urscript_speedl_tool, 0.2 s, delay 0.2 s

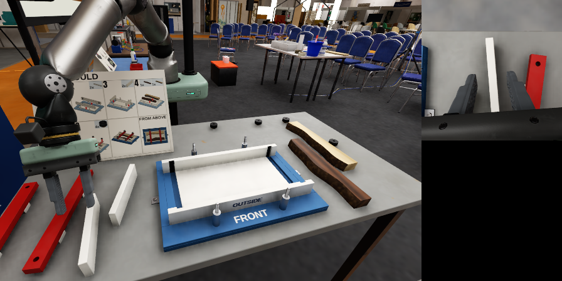R -254 318 262, 17 89 -42, -93 0 -37, 39. Base. Camera 437, 1 53 85, 100 -3 0

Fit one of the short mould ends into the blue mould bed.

speedl(in_tool([-0.052, -0.005, 0.108, 0.00, 0.00, 0.00]), a=5)
rq_move(165)
set_base([0.000, 0.000, 0.00])
